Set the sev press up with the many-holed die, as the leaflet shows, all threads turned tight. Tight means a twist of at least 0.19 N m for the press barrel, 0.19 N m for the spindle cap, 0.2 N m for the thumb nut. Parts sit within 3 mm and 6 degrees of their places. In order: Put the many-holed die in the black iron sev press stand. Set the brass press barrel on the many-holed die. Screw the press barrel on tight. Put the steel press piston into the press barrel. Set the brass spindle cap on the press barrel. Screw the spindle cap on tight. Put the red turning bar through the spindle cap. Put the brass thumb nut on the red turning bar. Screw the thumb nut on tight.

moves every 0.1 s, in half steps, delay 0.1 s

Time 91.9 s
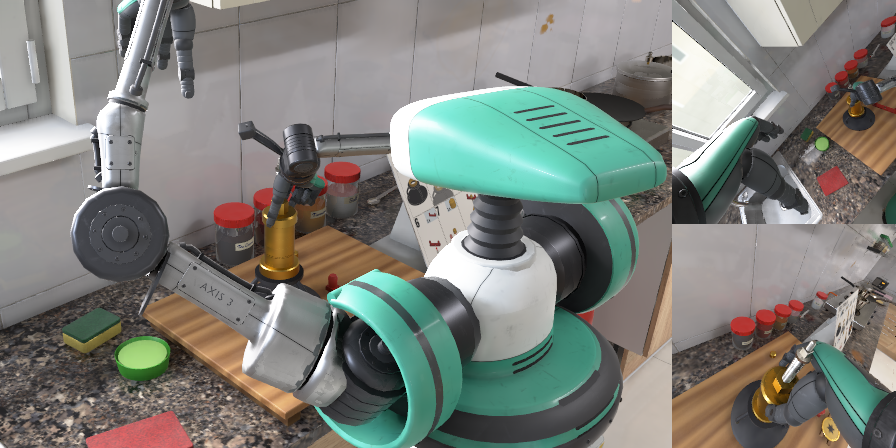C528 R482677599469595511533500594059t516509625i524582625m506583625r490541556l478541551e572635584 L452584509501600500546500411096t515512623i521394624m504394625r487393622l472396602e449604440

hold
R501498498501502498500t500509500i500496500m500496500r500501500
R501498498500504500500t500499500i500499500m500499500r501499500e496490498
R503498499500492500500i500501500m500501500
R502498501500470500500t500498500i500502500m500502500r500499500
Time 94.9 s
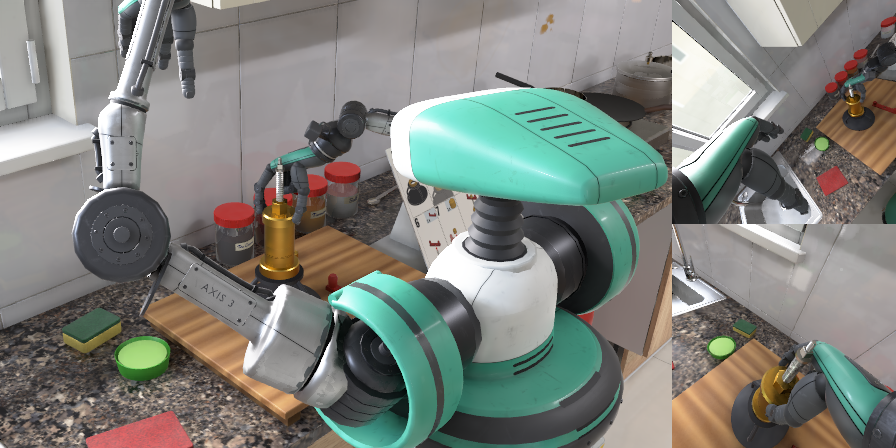C528 R482677599482595473418500557059t515509624i524582625m507584625r490541558l479541553e594640586 L452584509501600500546500411096t515512623i521394624m504394625r487393622l472396602e449604440

R505500498500594500500t501516499m500491499r500501499l500501499
R504500497500604500500
R502498496500606500500e427484497
R500498496501602498500r500501499l500500499
R500498496499584497500
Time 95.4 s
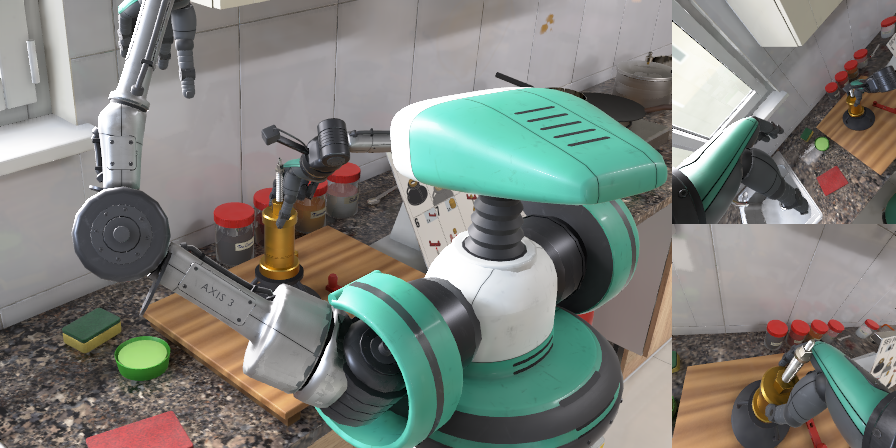C528 R482677599467594498495500600059t516509624i524582626m507583625r490542557l478542551e587637586 L452584509501600500546500411096t515512623i521394624m504394625r487393622l472396602e449604440

R500500496498560499500t500515499i499493499m499492499
R501498498500520500500t500507500i499497500m500496500
R502498501501480498500t501500500i500501500m501500500r500499501l500500501e520492504
R503498504498442499500t501499500m501501500
R502500505498412499500t500498500i501502500m500502500
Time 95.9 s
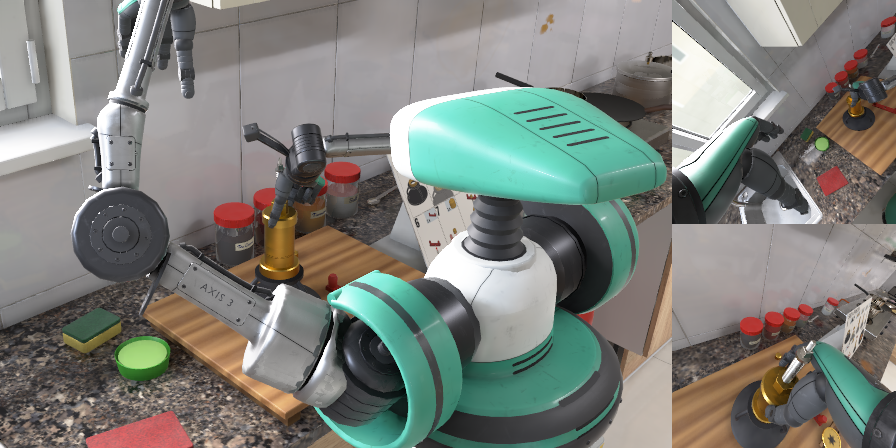C528 R482677599468595506516499599061t516507624i524583626m507584626r490542556l478542551e576635584 L452584509501600500546500411096t515512623i521394624m504394625r487393622l472396602e449604440

R500500504500398500500t500498500i500502500m500503500
R500500504500396500500t499497500i500503500m500503500e573506503
R498498504499398502500t499499500i500504500r500500501l501500501
R496498503498404504500i500503500r500499504l501499503e525508500
R496498503498410504500t499501500m499500500l500499503
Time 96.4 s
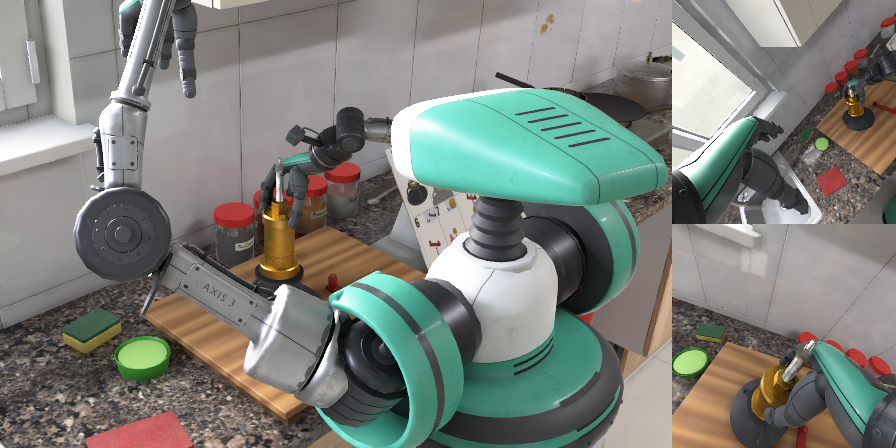C528 R482677599478595478432501573068t516504624i524587626m507588626r490541558l478542552e594638586 L452584509501600500546500411096t515512623i521394624m504394625r487393622l472396602e449604440

R496498503499412502500m499500500l500498505
R495498502499410502500r500501504l500500503
R494500499499416502500t500505500i500496500m500495500r500500505l501499505
R495500497499432502500t500505500l501499503
R497500496499464502500t500505500m500495500
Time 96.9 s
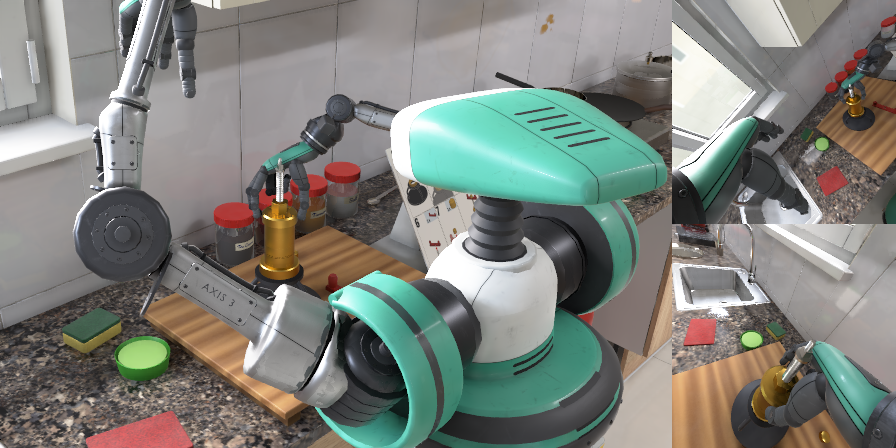C528 R481677599500595468400500503064t515507624i524586626m506585626r490541565l478540559e585642586 L452584509501600500546500411096t515512623i521394624m504394625r487393622l472396602e449604440

R500498500500508500500t499500500i500496500m500499500
R504498502500544500500t499504500i499499500m500498499e545486506
R506498501500572500500t500511500i499497500m500496499r500500498l500500498
R506498501502588501500t502517499i499495499m500493498r500500497
R504500500502590501500t502517499i499493500m500492499l501500497
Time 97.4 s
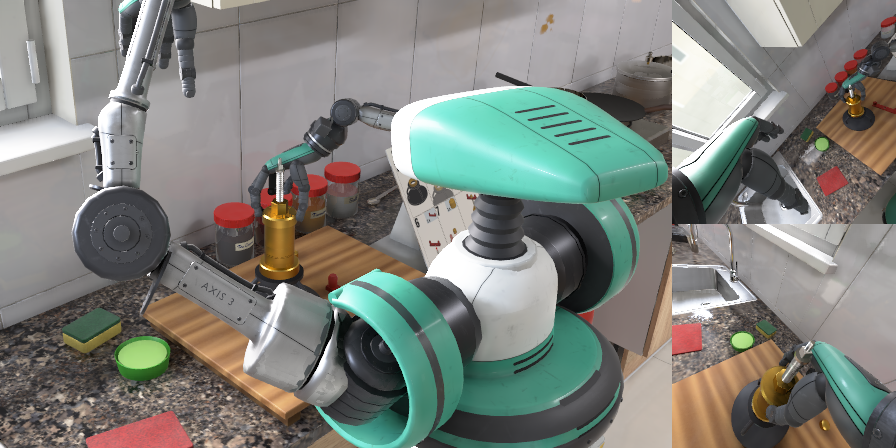C528 R482677599491595469405501531060t515508624i524583626m506584625r490540565l479539559e589641586 L452583509501600500546500411096t515512623i521394624m504394625r487393622l472396602e449603440

R504498497500588500500i499492499m500490498r500500497l501501497
R504498497500590500500t501516499r500500497
R504500497500596500500i500491499l501500498
R502498496500602500500r500500497l500500498
R500498496500606500500
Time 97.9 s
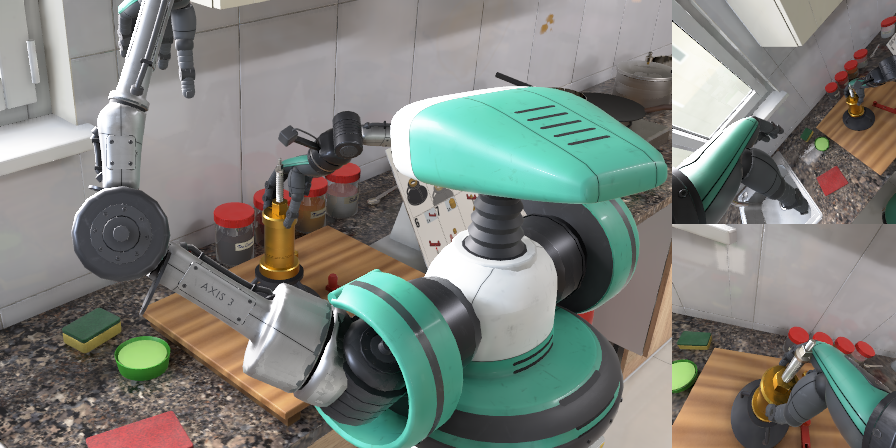C528 R482677599470595487461500592059t516509625i524582625m507584625r490540561l479540555e593636586 L452584509501600500546500411096t515512623i521394624m504394625r487393622l472396602e449604440

R500498496501602498500r500501497l500500498e404486489
R500498496501580498500
R499498497501550498500t501512499i499495500m499494499l500500499
R500498500501508498500t501504500i500499500m500498500r500500501l500500501
R502498501501466498500t501500500i500501500m500501500r500499501
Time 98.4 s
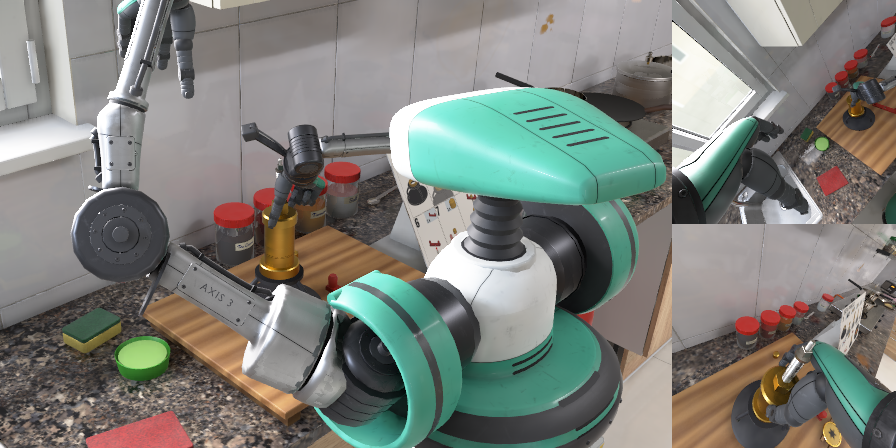C528 R482677599468594509528500596059t514509624i524582625m506583625r491541558l479540553e574634584 L452584509501600500546500411096t515512623i521394624m504394625r487393622l472396602e449604440

R501498503498428499500t500499500i500502500m501502500e569500512
R500498504498406499500t500498500i500502500m501502500
R500500504500398500500t500498500i500503500m500502500
R500500504500396500500t500498500m500502500
R497498505499402502500t500499500i500503500r500500502l500500502
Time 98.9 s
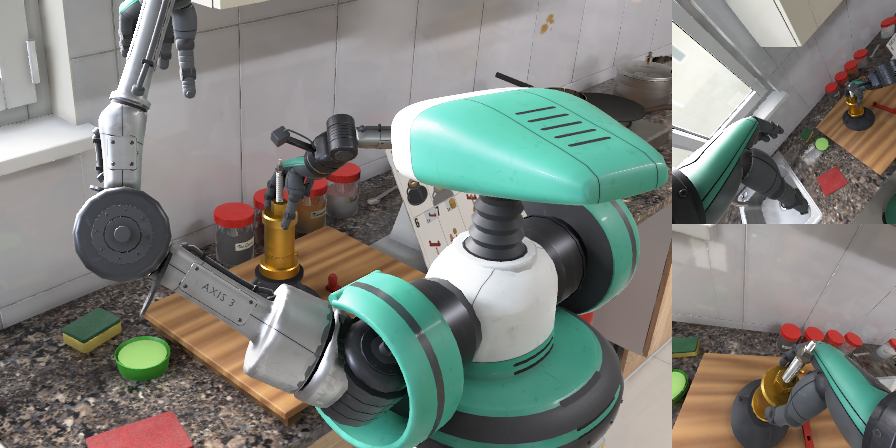C528 R482677599472595486456500590065t516506624i524586625m507586625r491540559l479540554e590636586 L452584509501600500546500411096t515512623i521394624m504394625r487393622l472396602e449604440

R497498505499408502500r500500503
R496500503499412502500r500499503e486512501
R496500500497412501500r500500502l500500502
R494500499497412501500t499501500i500499500m500499500r499500505l501499504
R495500497497422501500t499505500i500495500m500495500
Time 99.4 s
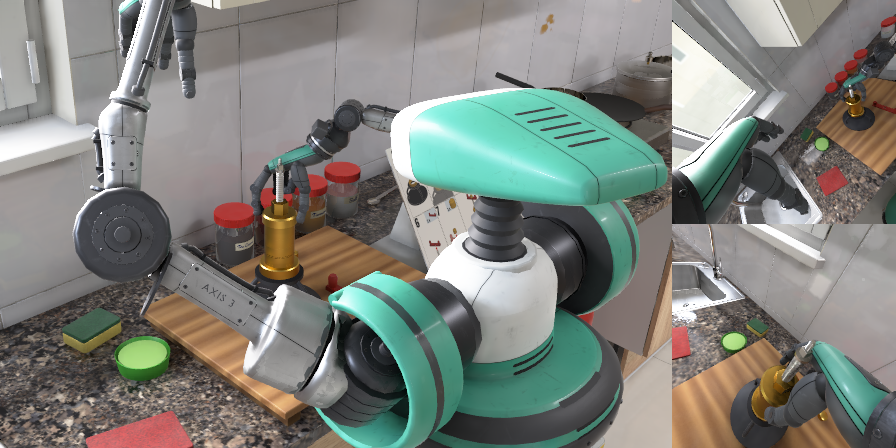C528 R482677599492595469403501526068t516505624i524588625m507587625r491540562l478539556e591640586 L452584509501600500546500411096t515512623i521394624m504394625r487393622l472396602e449604440

R497500496499440502500
R499500497499478502500t500505500i500495500m500495500
R500498500500520500500t500503500i500499500m500499500
R504498502500554500500t500510500i499497500m500497500r500501498l500501498e556488505
R506498501502576501500t501517499i499494500m499494499r500500497l501500497
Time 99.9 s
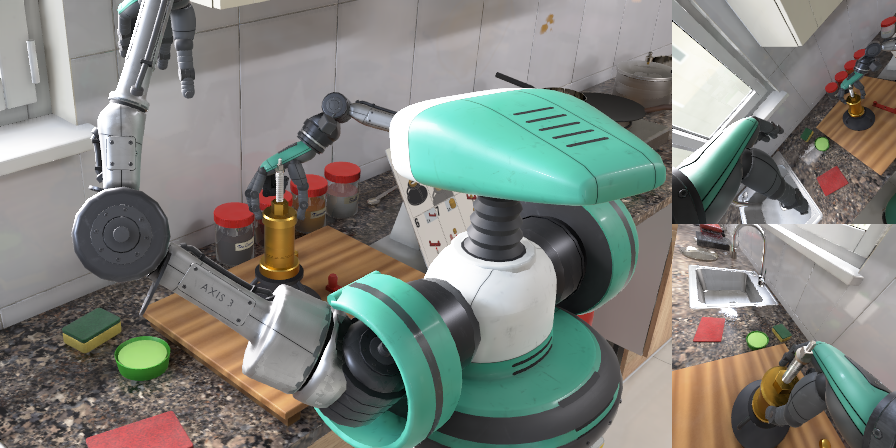C528 R481677599499595468400501506062t515507624i524583625m507584625r490540566l479539560e582643586 L452584509501600500546500411096t515512623i521394624m504394625r487393622l472396602e449604441

R506498501502586501500
R504500500500588500500t501517498i499491499m500491498r500500497l501500497
R503500499500588500500m500490498r500500497
R503500499500590500500l500500497
R504498497500598500500t501516499r500500497l500500498
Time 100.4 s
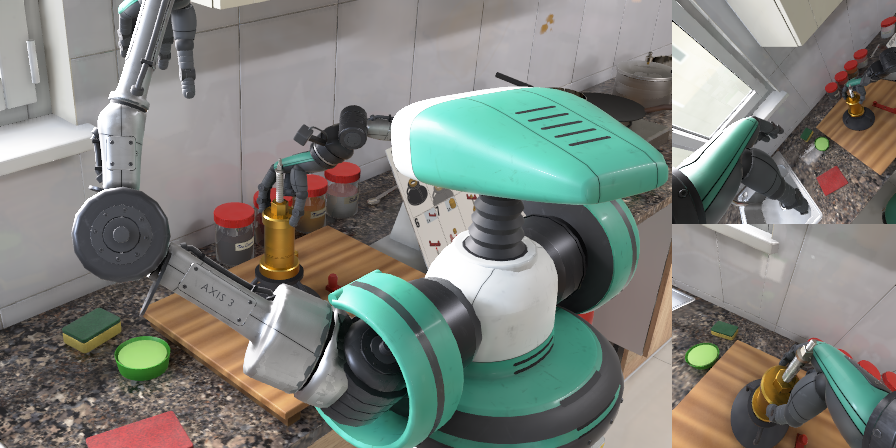C528 R482677599476595479434500575059t515509624i524582625m507584625r490540561l479539555e595638586 L452584509501600500546500411096t515512623i521394624m504394625r487393622l472396602e449604440

R502498496500602500500
R502498496500606500500r500501497l500501498e419486495
R500498496500598500500
R500498496501576498500
R500498496501542498500t501511500i500496500m500495500
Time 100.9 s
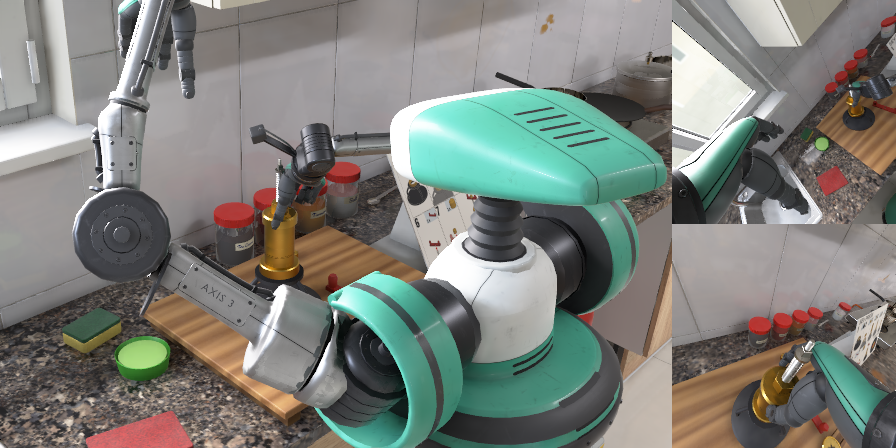C528 R482677599467594506518500598059t514509624i524582625m506583625r490540558l479540552e580635585 L452584509501600500546500411096t515512623i521394624m504394625r487393622l472396602e449604441

R501498498499498497500t501502500i500499500m500499500r500500501l500500501e498494499
R502498501498458499500t501499500i500501500m500501500e545494509
R502498505500422500500t500498500i500501500m500501500
R500498504500402500500t500498500i500502500m500502500
R500500504500396500500t500498500i500503500m500503500
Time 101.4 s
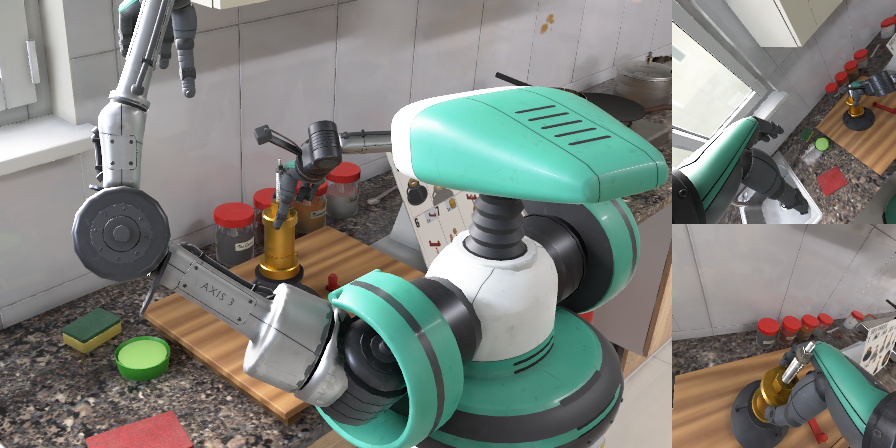C528 R482677599468595496489500599063t515506624i524584625m506585625r490540559l478540553e583635585 L452583509501600500546500411096t515512623i521394624m504394625r487393622l472396602e449603440

R498500504500398500500t500498500i500503500e558514502
R497500505499404502500t500499500i500503500r500500501l500499501
R495498504499408502500r500500503l500500502
R496496503499412502500t500501500r500500504l500500503
R496500500497412501500r500500504l500500503
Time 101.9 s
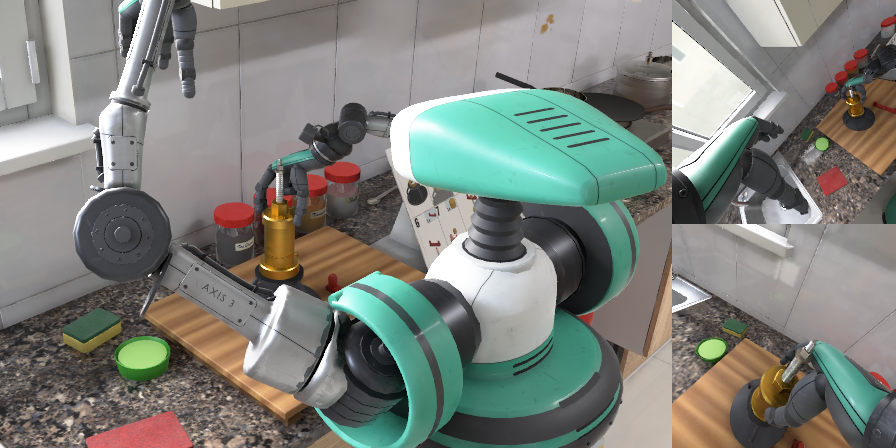C528 R482677599484595473415500553068t515505624i524588625m506587625r490540561l478540555e594639586 L452584509501600500546500411096t515512623i521394624m504394625r487393622l472396602e449604441

R496500500497414501500t500503500i500497500m500498500r500500505l501499504
R495500497496426503500t500505500i500494500m500495500e435510494
R496500495499444502500t500505500
R499498497502468501500t499500500i500495500m500495500l500500501
R500500500t499505500i500499500m500499499
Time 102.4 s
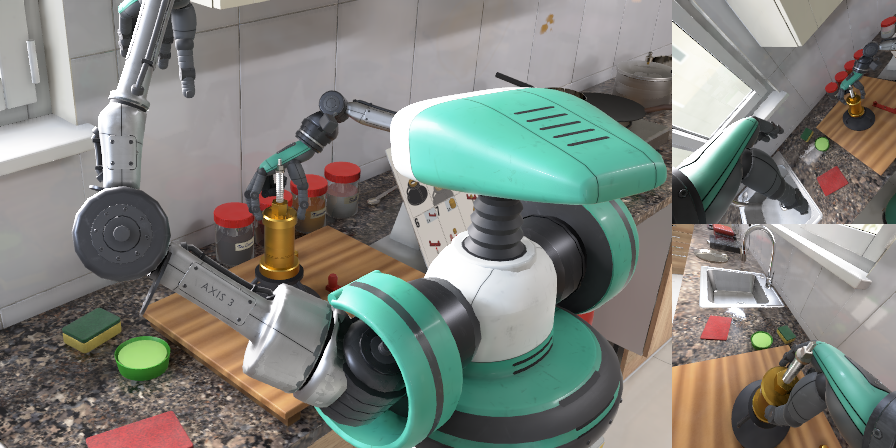C528 R481677598503595468400500491062t516507624i524583625m506584625r490540566l479539559e580642585 L452584509501600500546500411096t515512623i521394624m504394625r487393622l472396602e449604440

Rt500512500i500496500m500496499r500500497l500501498
Rt500519499i499494500m500494499
R500500500500502500500m500493499l501501497
R502498501500518500500i499492500m500492499r500500497l501501498
R503498504500538500500r500500497l501501498
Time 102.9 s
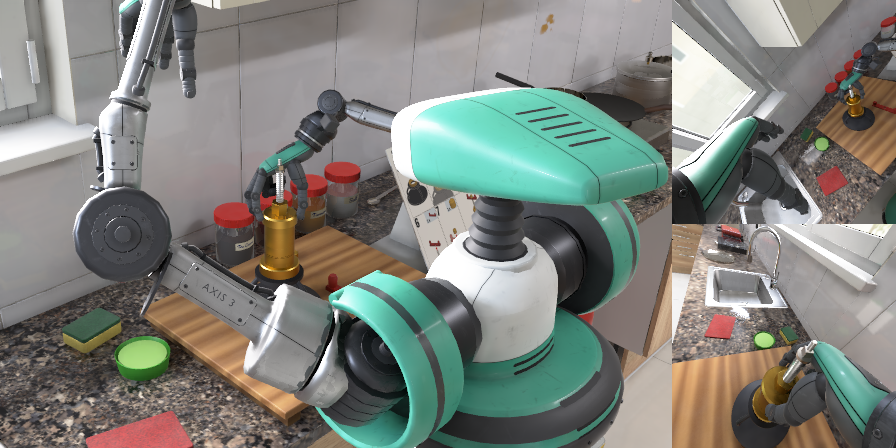C528 R482677598503595468400500491059t516509625i524582625m506584625r490540563l479540557e579643585 L452584509501600500546500411096t515512623i521394624m504394625r487393622l472396602e449604440

R504500505500560500500l500500498
R504500505500578500500i499492499r500500497l500500498
R505498503500586500500e556472501
R505498503500588500500r500501497l500500498
R506500501500588500500
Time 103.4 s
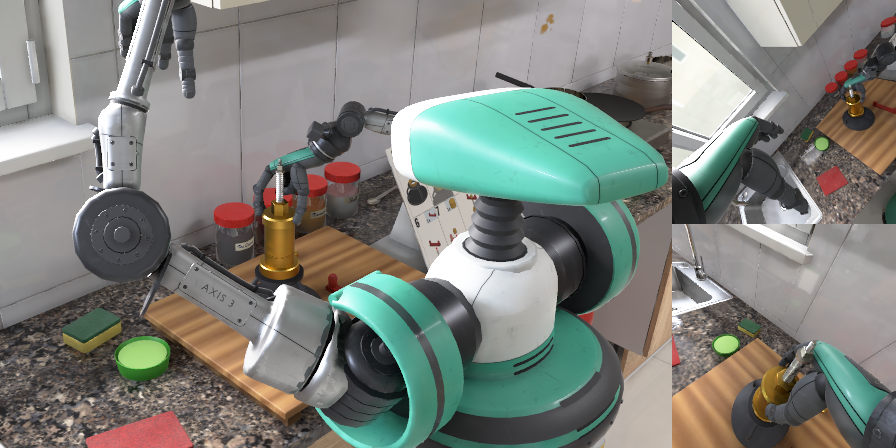C528 R482677599484595472415501552059t516509625i524582625m506584625r490540559l479540554e593639586 L452583509501600500546500411096t515512623i521394624m504394625r487393622l472396602e449604440

R504500500500594500500l500501498
R504498500500600500500r499501498
R504498497500604500500
R502498496501606498500
R502498496501592498500r500502499l500501499
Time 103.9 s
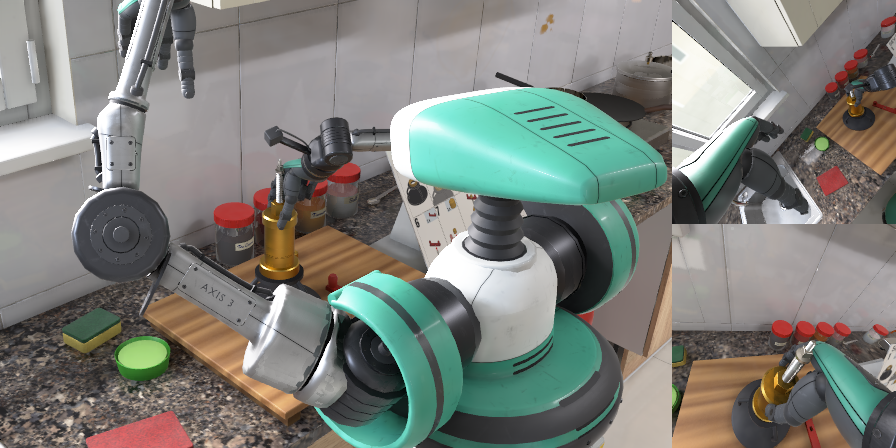C528 R482677599468594496488501599059t516509625i524582625m506584625r490542556l478541552e588635586 L452584509501600500546500411096t515512623i521394624m504394625r487393622l472396602e449604440

R502498496501570498500
Rt500509500i500496500m500496500r500501500
R504498500500490500500t501500500i501500500m501500500r500499500l500499501e512492502
R505498503500448500500t501499500i500501500m500501500
R503498506500416500500t500499500i500502500m500502500r500499500
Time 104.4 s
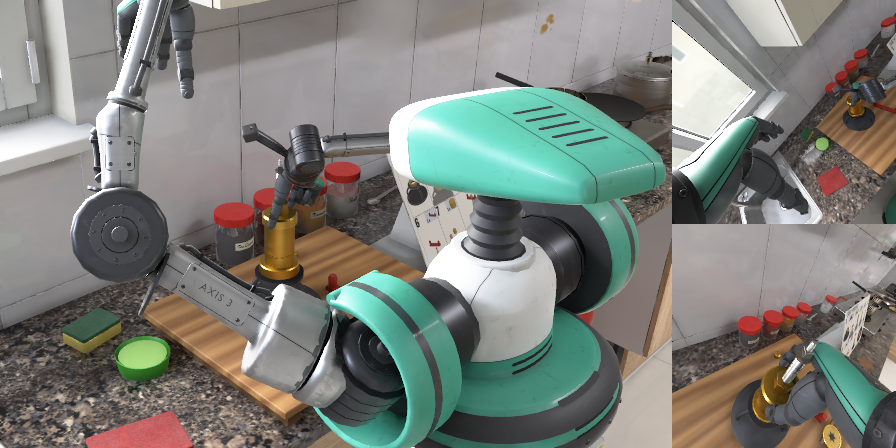C528 R482677599468595506519500598061t517507625i524583625m506584626r490542556l478542551e575634584 L452584509501600500546500411096t515512623i521394624m504394625r487393622l472396602e449604440

R502498505500398500500t499499500i499502500m500503500
R500500504500394500500t499499500i500503500e580510504
R498500504499396502500t499499500i500502500
R496498503498404504500i500502500m500501500r500500501
R496498503498410504500t499501500i500502500r500499504l501500502
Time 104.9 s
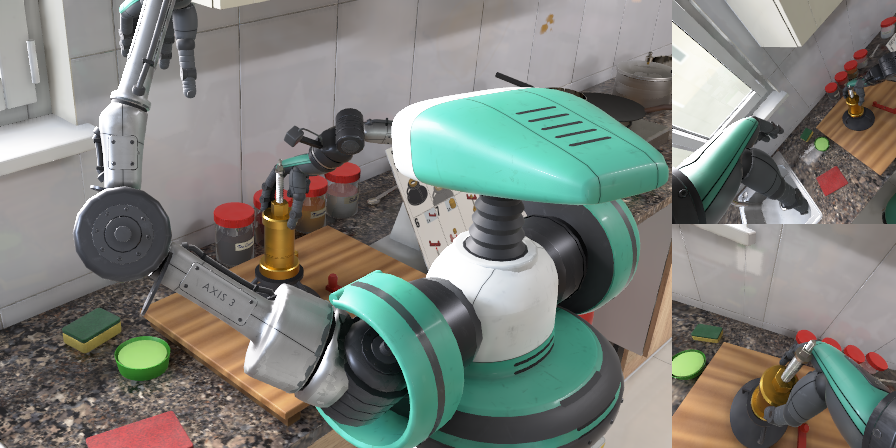C528 R482678599477595479435501576066t516505625i524586625m507587626r490542556l478541552e594637586 L452584509501600500546500411096t515512623i521394624m504394625r487393622l472396602e449604440

R495498502501410503500t499501500r500499503l500500503
R496498500501410503500r500499507l501498505
R496498500498416504500t499502500i500497500m500497500r500499507l501498506
R495498497498430504500t500504500i500495500m500495500r500500506
R496500498499452502500m500495500
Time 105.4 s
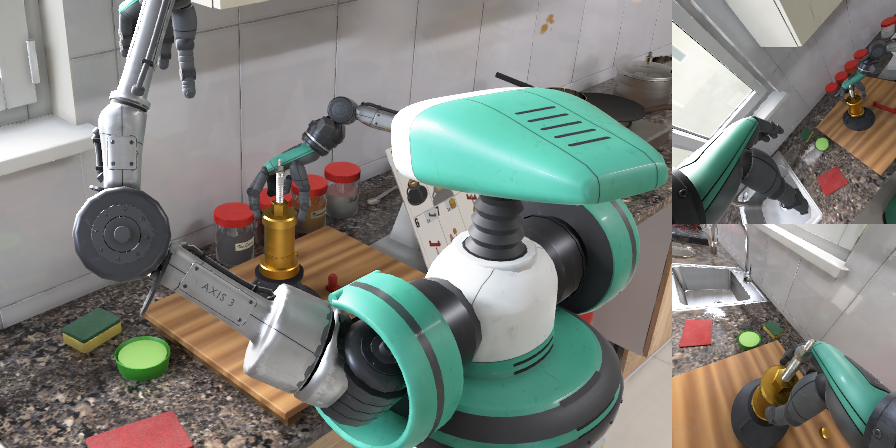C528 R482677599498595468400500506065t515506625i524586625m506586626r490540564l479539558e586642586 L452584509501600500546500411096t515512623i521394624m504394625r487393622l472396602e449604440

R500500500500492500500t500499500i500495500m500495500e491492500
R502498501500528500500t499505500i500498500m500498499r500500499e534486505
R506498501500560500500t499513500i499496500m500496499r500500497l500500498
R508500502502580501500t501518499i499495500m500494499
R506498501502586501500t501516499i499494500r500500497l501500497
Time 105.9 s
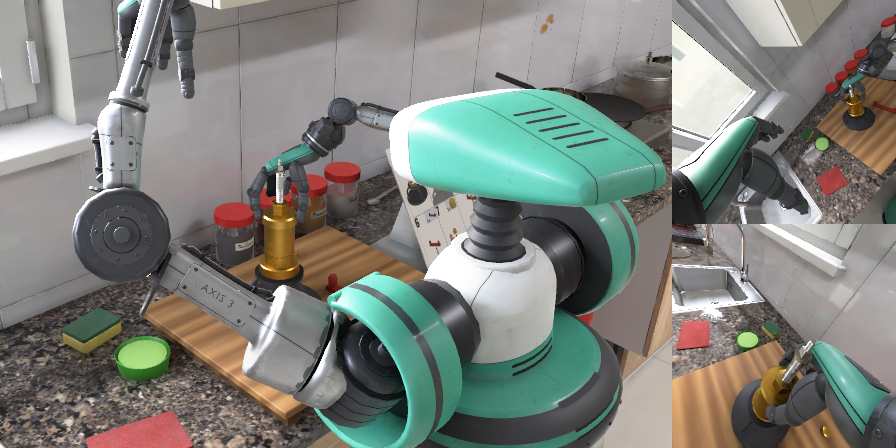C528 R482677599493595468403501523060t515508625i524583626m507584625r490540564l479539558e587641586 L452584509501600500546500411096t515512623i521394624m504394625r487393622l472396602e449604441

R504498500500588500500t501516498i499492499m499491498r500500497
R503500499500588500500i499491499l501501497
R503498499500588500500r500500497
R502498501500574500500t500515499m500491499r500500497l500500498
R502496501500552500500t500513499i499493499m500493499l500500498
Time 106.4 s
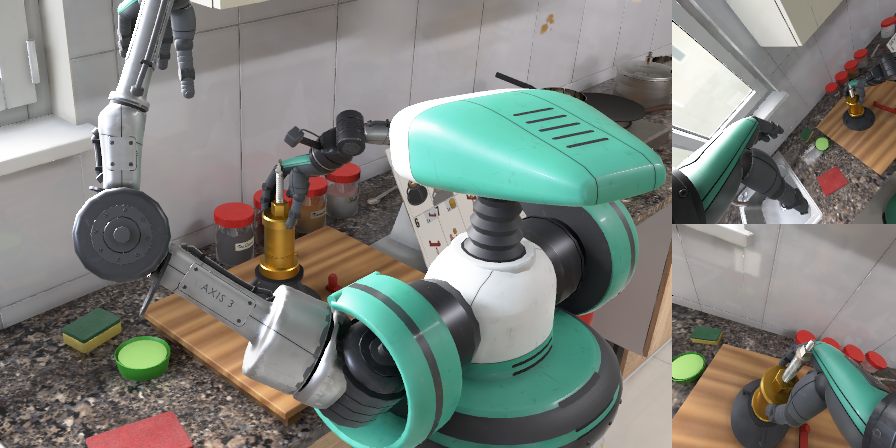C528 R482678599472595483449500586059t515509624i524582625m506583625r490540560l479540555e595636586 L452584509501600500546500411096t515512623i521394624m504394625r487393622l472396602e449604441

R502496501500518500500t500506500i500498500m500497500r500501500l500500499
R501498503500484500500t500501500i500501500m500501500r500500502l500500501e507494499
R501498503500454500500t500499500i500502500m500502500r500500502
R499498502500432500500t500499500i500503500m500503500
R498500504500420500500t500499500i500503500m500503500
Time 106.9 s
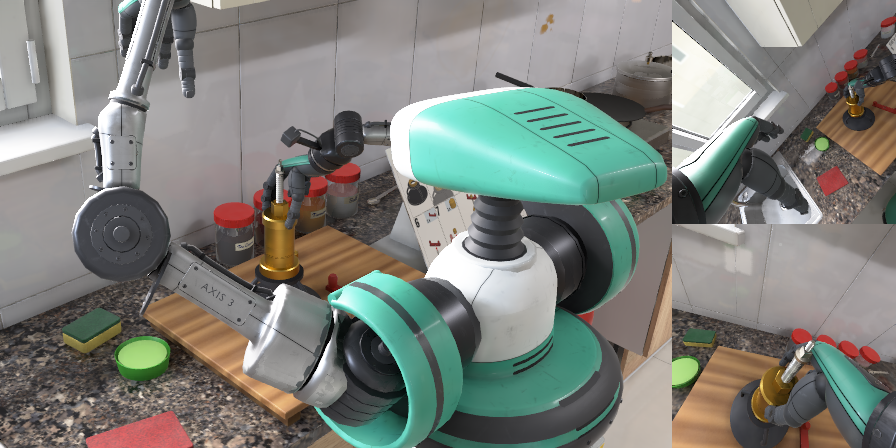C528 R482677599474595482442500582063t516507624i524584625m506585625r491540561l479540555e594635586 L452584509501600500546500411096t515512623i521394624m504394625r487393622l472396602e449604440

R496500503499414502500t500498500i500503500m500503500
R495500502497414501500r500500501l501500501
R494498499499418502500t499502500i500498500m500498500r499500505l500499505
R495498497498434504500t499505500i500494500m500495500
R497500496499454502500
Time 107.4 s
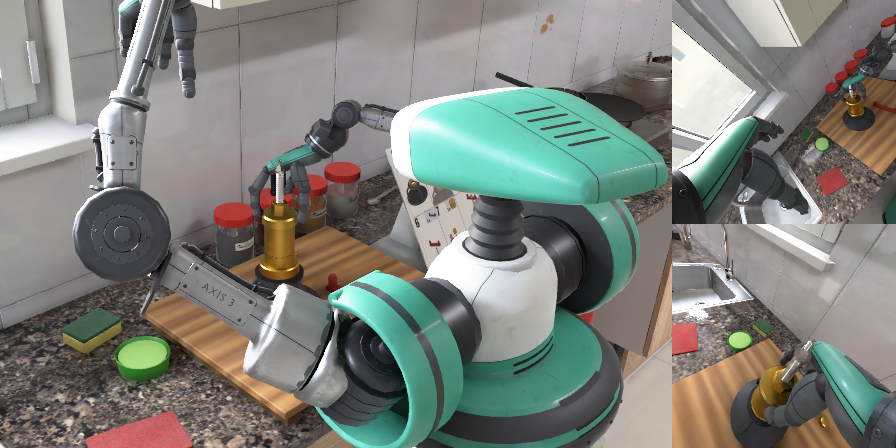C528 R482677599494595469402500520065t516506624i524586625m506587625r490540564l479539557e589640586 L452584509501600500546500411096t515512623i521394624m504394625r487393622l472396602e449604440

R499500497499474502500t499500500i500496500m500495500
Rt500505500i500498500m500498500
Rt500512500i499496500m500496499r500500498l501501498
Rt501519499i499493500m500494499r500500497
Rt500519499i499492500m500492499l501501497
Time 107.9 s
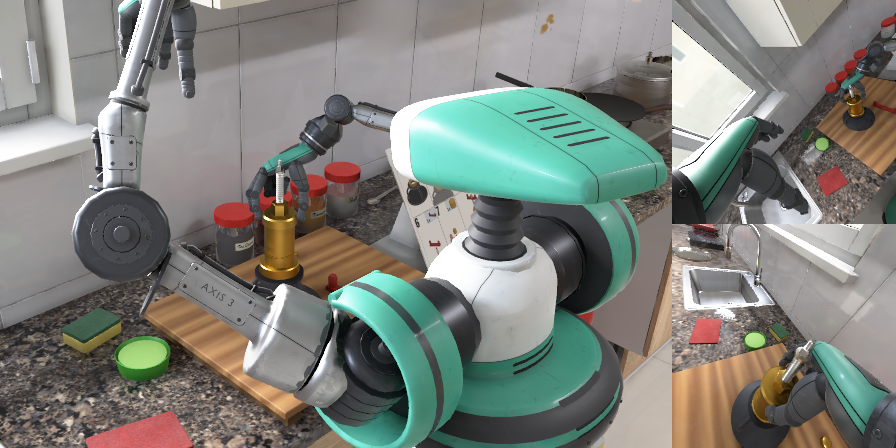C528 R482677599498594467400500504061t516508625i524583625m506584625r490540565l479539559e584643586 L452584509501600500546500411096t515512623i521394624m504394625r487393622l472396602e449604440

R500500500501504498500t501528496i499486499m500487498r500500497l501500497
R500500500501510498500t501531495i499484498m500485497r500500497
R500500500500516500500t502533494i499483498m500484497l500500498e520488502
R500500500500524500500m500484496r500501497l500500498
R502500501500528500500l500500498
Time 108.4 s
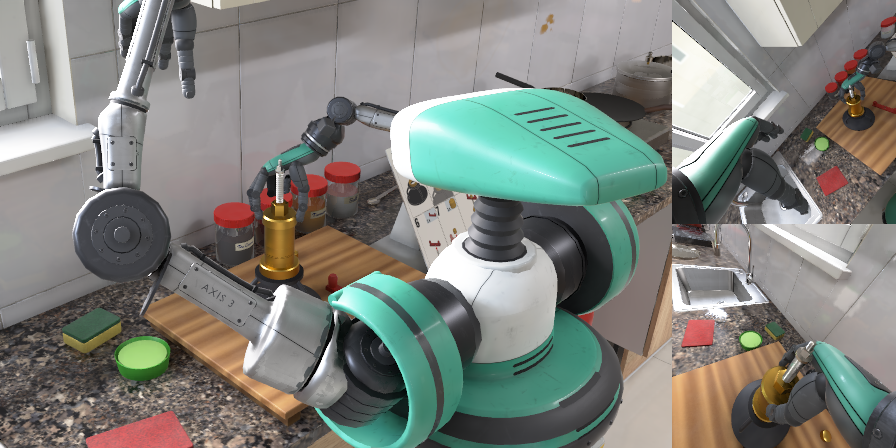C528 R482677599496595468401500513058t515509625i524582626m506583625r490540561l479540555e586641586 L452584509501600500546500411096t515512623i521394624m504394625r487393622l472396602e449604440

R502498501500530500500r500501497l500501498
R502498501500530500500
R502498501500530500500
R502498501502532501500t503533493r500501498l500501498
R502498501502532501500
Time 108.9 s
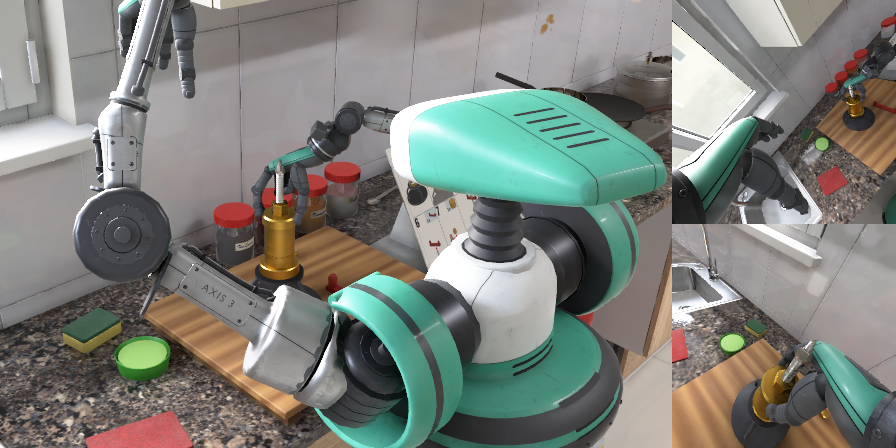C528 R482677599487595470408500540058t515509625i524582626m507583625r490541558l478541553e592639586 L452584509501600500546500411096t515512623i521394624m504394625r487393622l472396602e449604441

R502498501500530500500
R502498501500530500500
R502498501500532500500
R502498501500532500500
R502498501500530500500
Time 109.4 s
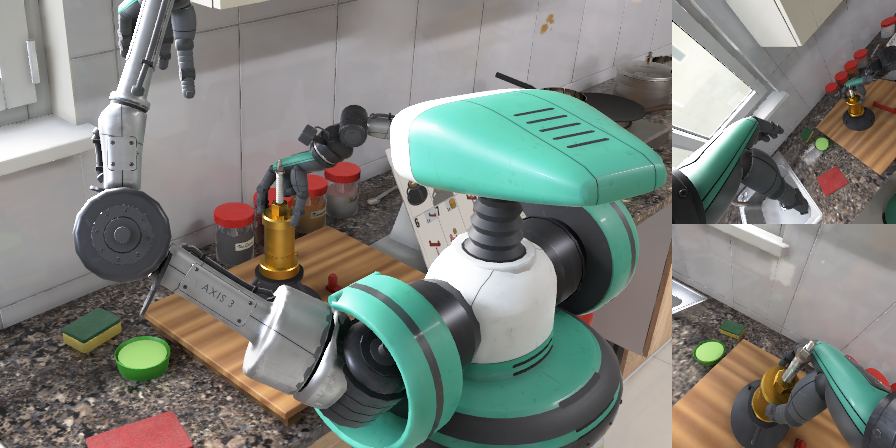C528 R482678599479595475424500565058t516509624i524582626m507583625r490542556l478541551e595637586 L452584509501600500546500411096t515512623i521394624m504394625r487393622l472396602e449604441

R502498501500530500500e498488499
R500498500500530500500
R500498500500532500500
R502498501500532500500
R500498500500530500500
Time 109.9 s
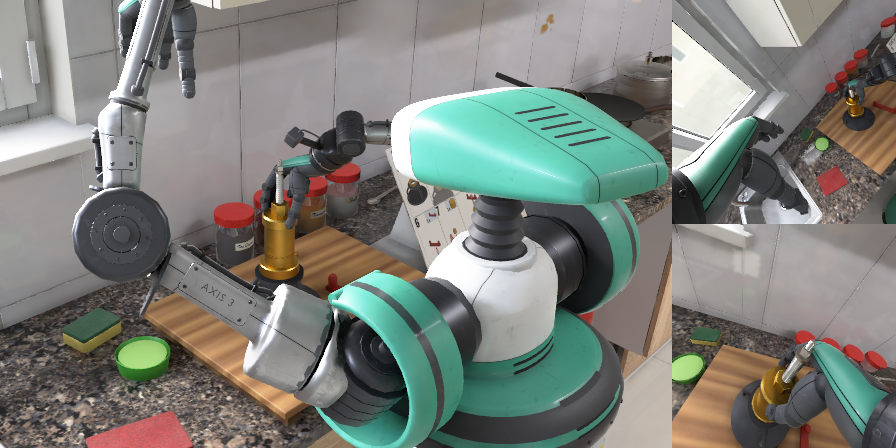C528 R482678599472594482446500584058t516509624i524581626m507583625r490542556l478541551e595635586 L452584509501600500546500411096t515512623i521394624m504394625r487393622l472396602e449604440

R500498500500530500500
R502496501501530498500
R500498500501530498500e478490499
R500498500500532500500
R501496498500532500500
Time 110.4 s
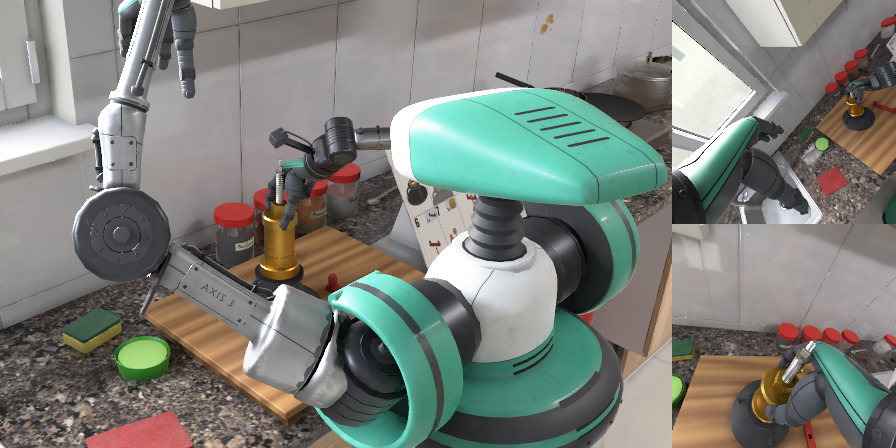C528 R482678599469595491471500596058t515509624i524581626m507583625r490542556l478541551e590634586 L452584509501600500546500411096t515512623i521394624m504394625r487393622l472396602e449604440

R501496498500530500500
R500498500500530500500
R501498498501530498500t505534494m499484497r500501500
R501498498501532498500e471490495
R501498498500532500500
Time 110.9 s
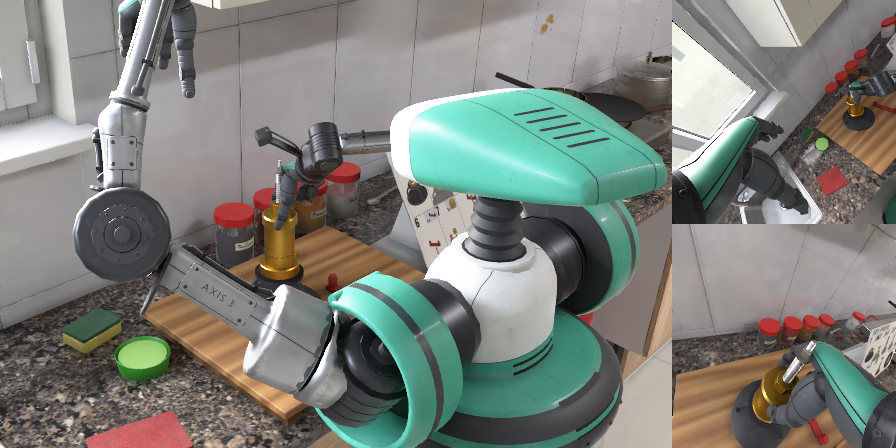C528 R482678599467595500500500600058t514509624i524581626m506583625r490542556l478541551e583633585 L452584509501600500546500411096t515512623i521394624m504394625r487393622l472396602e449604441

R501498498500524500500
R502498501500516500500t508534494
R503498499500512500500
R503498499501510498500
R501498498501510498500
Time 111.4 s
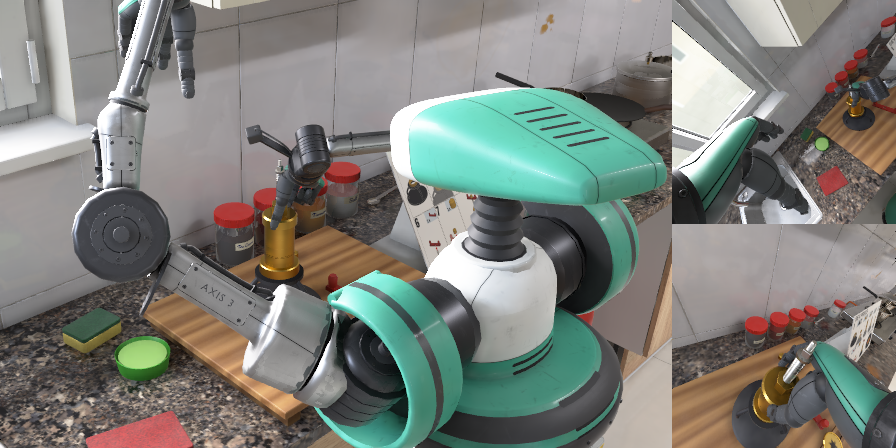C528 R481678599468594505517500599058t514509624i525581626m506583626r490543556l478541551e578632584 L452584509501600500546500411096t515512623i521394624m504394625r487393622l472396602e449604440

R501498498500510500500
R503498499500510500500
R503498499500508500500
R503498499500506500500
R503498499500506500500
